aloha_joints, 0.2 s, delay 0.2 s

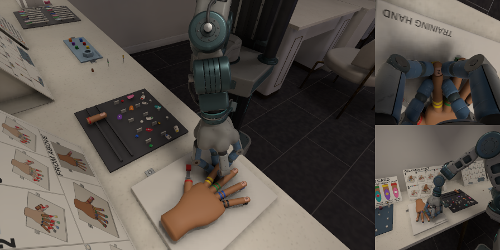R joints -9 -18 24 115 -17 33 -11, 524 277 34, -1 27 -96, 66 73 20, 22, tips 0 -20 155, 20 0 155, 0 21 156, -21 0 155. Torso joints 540. Base. Camera 860 379 510, -60 -38 -70, -61 79 9
[-0.157, -0.322, 0.417, 2.012, -0.293, 0.569, -0.200, 0.14, 0.000, -0.020, 0.155, 0.020, 0.000, 0.155, 0.000, 0.021, 0.156, -0.021, 0.000, 0.155, 0.540, 0.000, 0.000, 0.000]

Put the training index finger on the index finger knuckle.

[-0.157, -0.291, 0.503, 1.930, -0.346, 0.634, -0.179, 0.04, 0.000, -0.001, 0.144, -0.009, 0.000, 0.136, 0.000, -0.010, 0.135, 0.010, 0.000, 0.135, 0.539, 0.000, 0.000, 0.000]
